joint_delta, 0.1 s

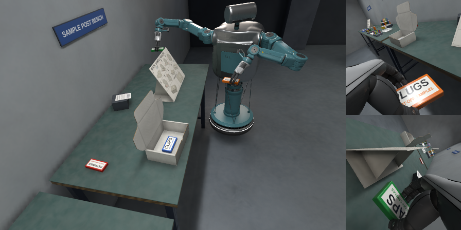R joints 87 123 -61 92 122 -71 -59, 307 -641 1025, 12 -23 -97, 90 44 0, 49, tips 15 16 124, 21 80 125, 5 80 125. L joints 86 49 -66 132 55 -79 86, 495 106 937, 1 -38 -93, -100 0 0, 50, tips 15 -10 124, 21 -75 125, 4 -75 125. Torso joints 194. Base. Camera 1712 417 1604, -65 -45 -61, -50 86 -10

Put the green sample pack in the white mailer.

R498478503495477490519485t501522496i499489499m500489498 L427474566478488470458485t501481498i500512498m500505499 T526 B500500500
